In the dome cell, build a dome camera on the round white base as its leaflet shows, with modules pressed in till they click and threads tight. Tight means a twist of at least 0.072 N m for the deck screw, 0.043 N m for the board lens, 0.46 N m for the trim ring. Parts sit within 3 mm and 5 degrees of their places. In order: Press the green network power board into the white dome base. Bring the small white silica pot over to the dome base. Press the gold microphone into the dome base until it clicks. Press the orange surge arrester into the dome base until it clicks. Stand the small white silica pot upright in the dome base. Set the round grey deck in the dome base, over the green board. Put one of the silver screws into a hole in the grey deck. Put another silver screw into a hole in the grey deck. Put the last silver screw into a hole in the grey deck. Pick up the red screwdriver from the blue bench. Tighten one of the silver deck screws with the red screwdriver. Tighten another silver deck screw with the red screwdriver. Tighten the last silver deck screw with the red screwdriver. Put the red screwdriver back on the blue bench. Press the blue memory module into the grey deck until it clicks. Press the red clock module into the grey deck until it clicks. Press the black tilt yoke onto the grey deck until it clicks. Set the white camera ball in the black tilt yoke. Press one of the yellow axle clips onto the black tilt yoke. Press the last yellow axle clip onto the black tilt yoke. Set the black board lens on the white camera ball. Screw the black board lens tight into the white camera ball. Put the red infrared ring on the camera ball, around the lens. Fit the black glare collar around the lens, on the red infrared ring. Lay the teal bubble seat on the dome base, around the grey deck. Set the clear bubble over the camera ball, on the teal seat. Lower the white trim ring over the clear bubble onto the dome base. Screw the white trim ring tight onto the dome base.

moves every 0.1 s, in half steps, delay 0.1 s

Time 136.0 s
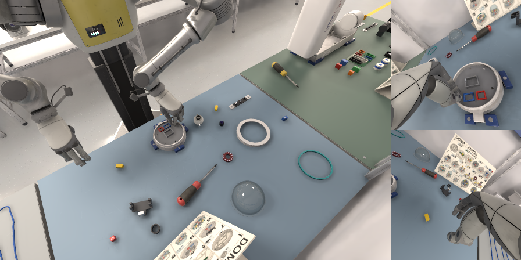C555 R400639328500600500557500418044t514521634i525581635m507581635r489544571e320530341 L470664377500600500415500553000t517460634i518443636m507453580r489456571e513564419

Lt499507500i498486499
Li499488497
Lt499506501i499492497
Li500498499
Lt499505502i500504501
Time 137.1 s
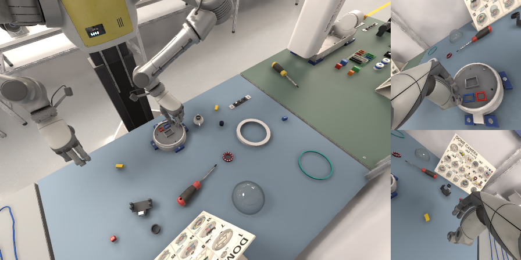C555 R399639328500600500557500418044t514521634i525581635m507581635r489544571e320530341 L470663376500600500415500553005t516464634i517434636m507453580r489456571e512564419

Li500502499
Li500502499
hold
Lt499506502i500499500
hold
hold
Lt499507501
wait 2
L500492506
L500478508t499507501
L504462518t499507501
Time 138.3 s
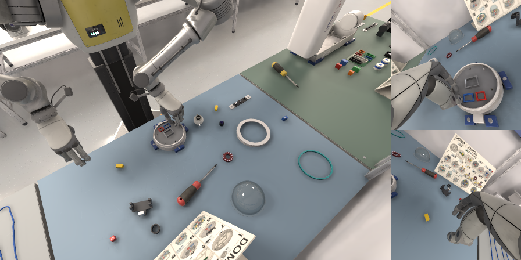C555 R399639328500600500557500418044t514521634i525581635m507581635r489544571e320530341 L470663376500600500415500553004t516464634i517435635m507453580r489456571e513564419

L506454530
L508460538t501497499
L508472538t501495499
L508482530t501495499
L506490520
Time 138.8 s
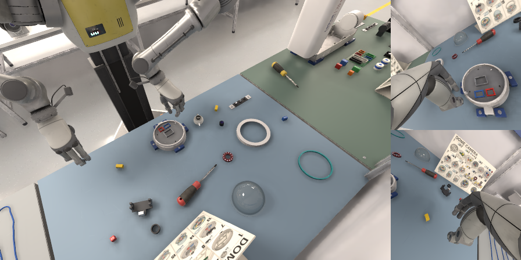C555 R399639328500600500557500418044t514521634i525581635m507581635r489544571e320530341 L471654383500600499415500553008t516468635i517435635m507453580r489456571e516556423

L502496512t500498500
hold
hold
hold
hold
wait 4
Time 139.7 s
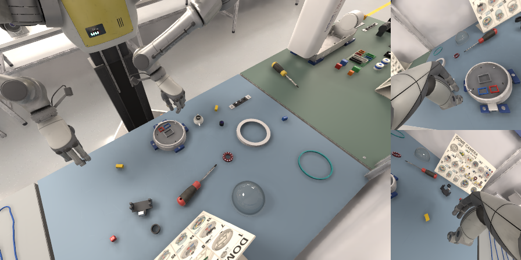C555 R399639328500600500557500418044t514521634i525581635m507581635r489544571e320530341 L472653386500600500415500553004t516464634i517435635m507453580r489456571e517555424

hold
Lt499504501i499493502
Lt497517502i498479503
Lt495533501i499464501
Lt494539498i500462497
Lt496530497i501473496
hold
